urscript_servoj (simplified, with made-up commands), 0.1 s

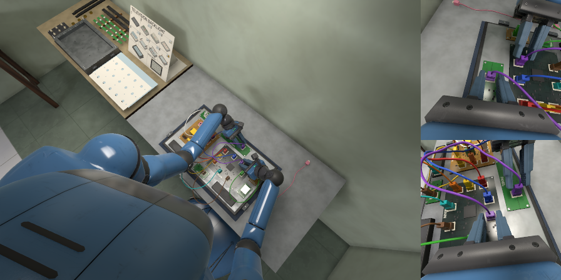R joints -19 9 85 44 -79 107, 469 82 62, 0 72 -69, 100 -1 0, 25. L joints 13 20 70 45 -99 81, 543 164 63, 0 -71 -70, -100 0 0, 27. Torso joints 722. Base. Camera 153 -74 1155, 24 31 -92, 71 -71 -6
right: servoj([-0.3398, 0.1527, 1.4843, 0.7640, -1.3722, 1.8628])
right: rq_move(188)
left: servoj([0.2256, 0.3465, 1.2222, 0.7776, -1.7304, 1.4114])
left: rq_move(182)
set_torso([0.722])
set_base([0.000, 0.000, 0.0000])

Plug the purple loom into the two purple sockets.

right: servoj([-0.3409, 0.1531, 1.4837, 0.7613, -1.3714, 1.8635])
right: rq_move(169)
left: servoj([0.2268, 0.3448, 1.2222, 0.7789, -1.7298, 1.4090])
left: rq_move(169)
set_base([0.000, 0.000, 0.0004])
